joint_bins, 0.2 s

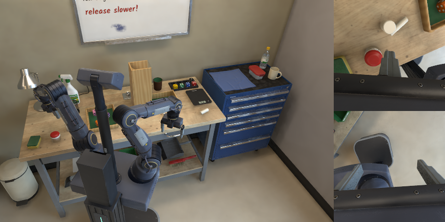R joints 72 -39 44 122 9 77 -25, 249 -269 394, 0 0 -100, -15 -99 0, 110. L joints 13 5 -50 97 5 69 -57, 252 522 322, 10 -18 -98, 11 -97 20, 0. Torso joints 567. Base. Camera -795 -494 1435, 75 19 -63, 26 -96 3

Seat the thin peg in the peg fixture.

128 128 128 128 128 128 128 255 116 133 134 133 107 121 139 35 128 128 128 128
